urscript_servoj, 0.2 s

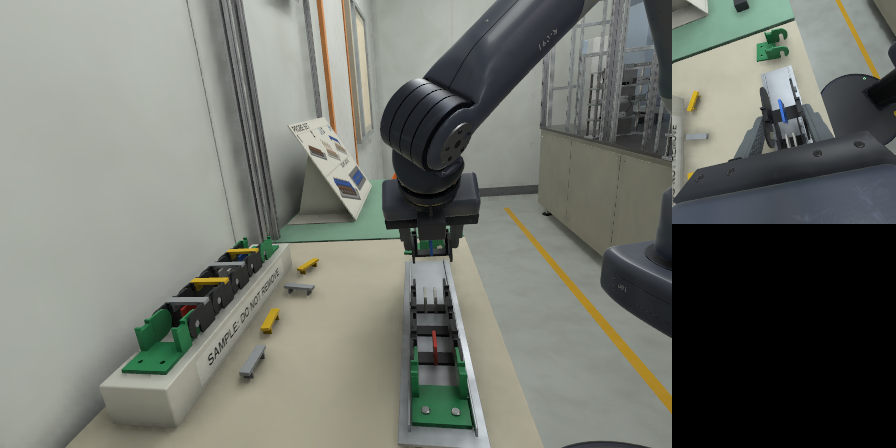R joints -10 40 87 145 -78 132, 465 -56 981, -21 -61 -76, -95 30 2, 54. Torso joints 523. Base. Camera 641 442 1179, -8 -95 -30, -99 12 -11
servoj([-0.1731, 0.6896, 1.5269, 2.5277, -1.3620, 2.3125])
rq_move(131)
set_torso([0.523])
set_base([0.000, 0.000, 0.0000])

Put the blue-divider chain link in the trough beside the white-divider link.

servoj([-0.1525, 0.7261, 1.5377, 2.5111, -1.3146, 2.3277])
rq_move(154)
